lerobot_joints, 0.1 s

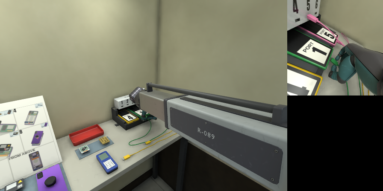R joints -3 81 180 -34 -70 97, 769 -49 787, 18 9 -98, 17 -98 -6, 5, tips 18 31 104, 18 65 105, 6 36 86, -8 31 78, -18 32 70. Torso joints 594. Base. Camera 54 288 1253, 86 -37 -36, -40 -92 -1
{"j1.pos": -3.5, "j2.pos": 80.7, "j3.pos": 180.4, "j4.pos": -34.4, "j5.pos": -70.1, "j6.pos": 96.7, "grip.pos": 5, "thumb_x.pos": 17.5, "thumb_y.pos": 30.8, "thumb_z.pos": 104.1, "index_x.pos": 17.8, "index_y.pos": 64.8, "index_z.pos": 105.3, "middle_x.pos": 6.4, "middle_y.pos": 35.9, "middle_z.pos": 86.3, "ring_x.pos": -8.4, "ring_y.pos": 31.2, "ring_z.pos": 78.1, "little_x.pos": -18.2, "little_y.pos": 32.4, "little_z.pos": 70.2, "t1.pos": 593.9, "forward.pos": 0.0, "left.pos": 0.0, "turn_left.pos": 0.0}

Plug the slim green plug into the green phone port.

{"j1.pos": -3.7, "j2.pos": 80.7, "j3.pos": 183.1, "j4.pos": -34.8, "j5.pos": -70.9, "j6.pos": 98.1, "grip.pos": 5, "thumb_x.pos": 17.6, "thumb_y.pos": 30.9, "thumb_z.pos": 104.1, "index_x.pos": 17.5, "index_y.pos": 64.5, "index_z.pos": 105.2, "middle_x.pos": 6.3, "middle_y.pos": 35.7, "middle_z.pos": 85.8, "ring_x.pos": -8.5, "ring_y.pos": 30.8, "ring_z.pos": 77.9, "little_x.pos": -17.9, "little_y.pos": 31.9, "little_z.pos": 70.4, "t1.pos": 593.9, "forward.pos": 0.1, "left.pos": -0.1, "turn_left.pos": 0.0}
